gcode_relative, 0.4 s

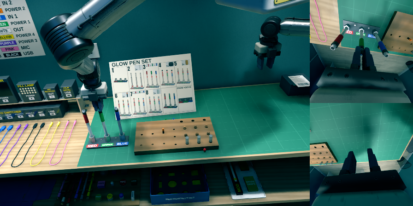R 210 -260 249, 0 0 -100, -39 -92 0, 32. L 415 468 205, 0 0 -100, -47 -88 0, 9. Base. Camera -465 608 770, 75 -34 -56, -47 -88 -9

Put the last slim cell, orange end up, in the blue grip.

T2 G91 G1 X-1.3 Y-2.5 Z2.5 A0.0 B0.0 C0.0 S23.6
